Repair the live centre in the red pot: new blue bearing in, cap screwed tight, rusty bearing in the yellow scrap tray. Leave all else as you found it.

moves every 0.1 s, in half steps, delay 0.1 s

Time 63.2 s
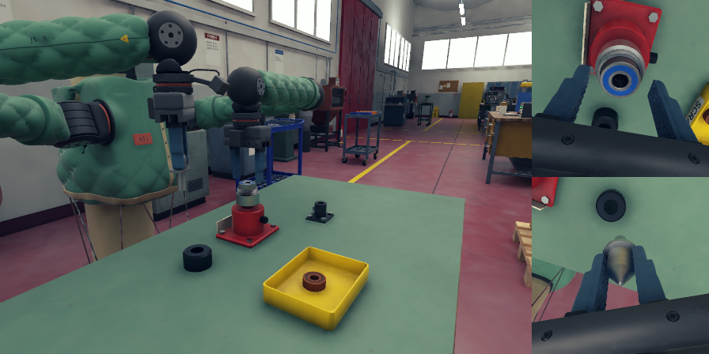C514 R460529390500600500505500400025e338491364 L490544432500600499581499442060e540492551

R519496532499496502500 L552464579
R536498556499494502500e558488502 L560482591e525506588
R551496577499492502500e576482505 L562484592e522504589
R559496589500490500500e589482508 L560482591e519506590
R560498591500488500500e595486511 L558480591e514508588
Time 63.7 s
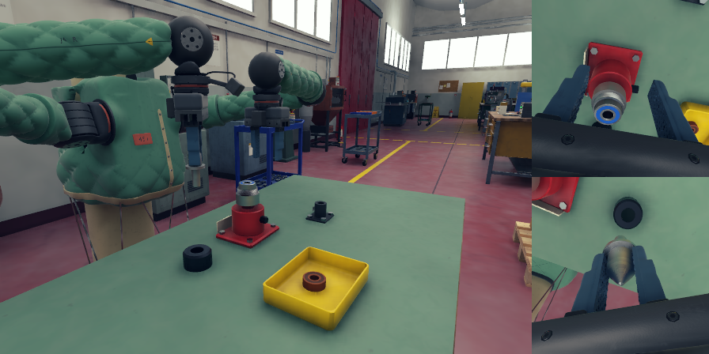C514 R469529402499600500510500400025e352487365 L505536453500600499581499442060e546491575

R558498591500490500500e596486513 L557482588e509508588
R558496591500490500500e598486519 L558482586502500501500e508510585
R559498589500490500500e599488521 L557482588e505510584
R552500579500490500500e590494522 L551484581e501512576
R536508560500492500500e569502517 L539486563e500510558
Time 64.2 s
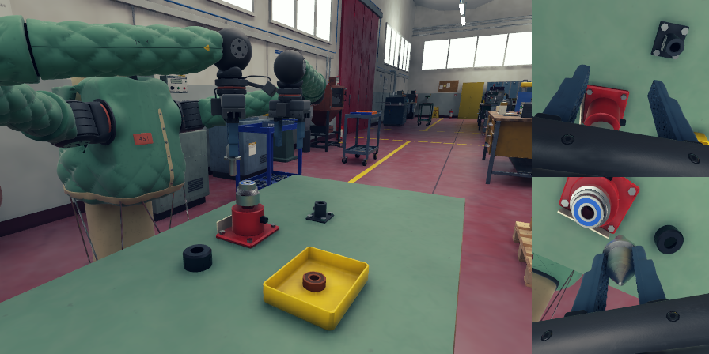C514 R485530424499600500519500402025e374482369 L520532475500600500581500442060e548492599

R522516537e547508511 L526490541
R507522514 L510494517
R499522502
R496512498
hold
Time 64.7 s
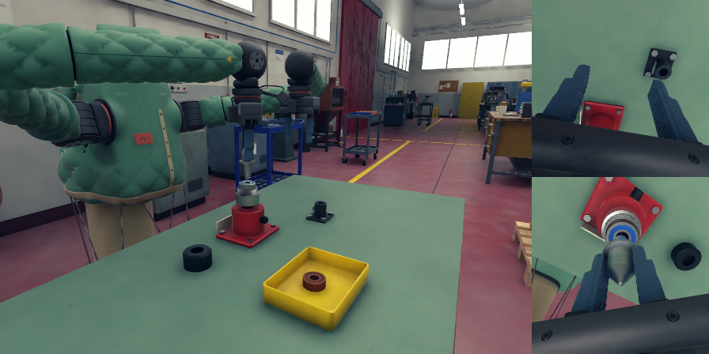C514 R489535431499600500521500402025e379484370 L525531482500600500581500441060e548492605

hold
hold
hold
hold
R498496499 L496498498
hold
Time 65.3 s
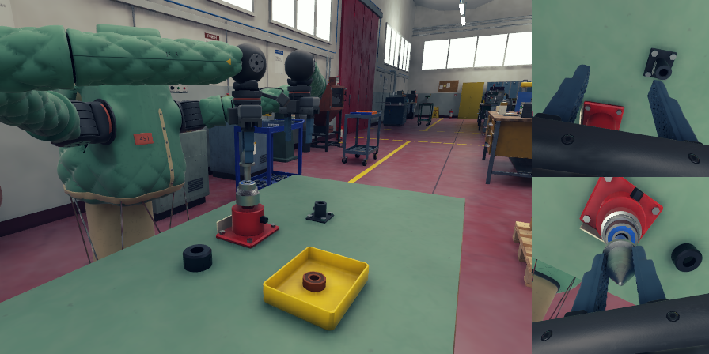C514 R489535431499600500522500402025e379484370 L525531482500600500581500442060e548492605

L497498501
hold
hold
R497498501
R497504501
R497508501
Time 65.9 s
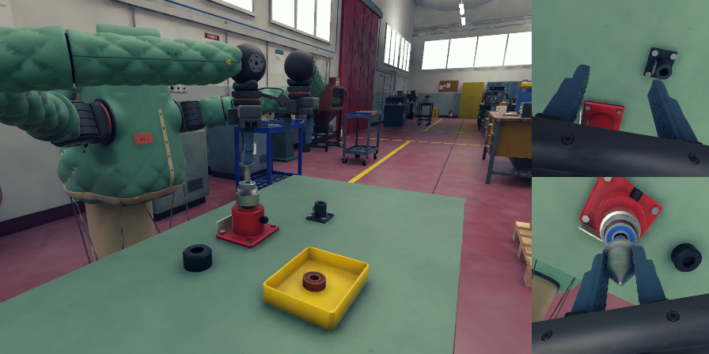C514 R489536430499600500521500402025e379484370 L525531482500600500581500442060e548492605

R498508504
R498506504
R499508502
R497508501
R497508501
